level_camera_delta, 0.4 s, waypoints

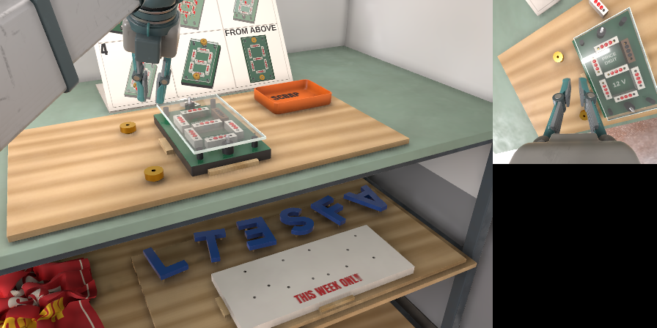R -149 237 667, -18 91 37, 98 17 5, 14. Base. Camera 347, -1 48 88, 100 1 0

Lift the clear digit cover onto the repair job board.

R564502440524570572499 B500500500
